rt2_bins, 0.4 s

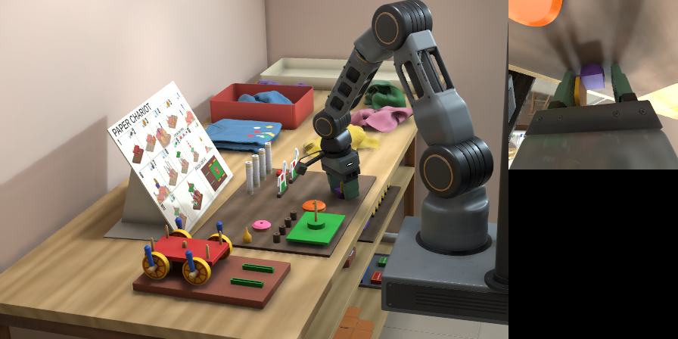R 349 -234 26, -12 -13 -98, 72 -70 0, 54. Base. Camera -94 1675 815, 31 -88 -35, -95 -32 -5

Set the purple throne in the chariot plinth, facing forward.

0 128 128 128 129 127 129 166 128 128 128
